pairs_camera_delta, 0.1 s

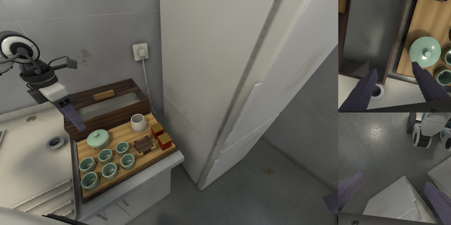R 358 171 215, 0 72 69, -97 -16 17, 128. L -347 35 480, 0 72 70, 82 40 -41, 72. Base. Camera 1272, 0 -72 -69

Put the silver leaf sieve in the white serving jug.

R: position x=+0 y=+0 z=+0 rotation rx=+0.0 ry=+0.1 rz=-0.1 | L: position x=-49 y=+14 z=-4 rotation rx=-0.3 ry=+0.8 rz=+1.0 | base forward=+0 left=+0 turn_left=+0.0
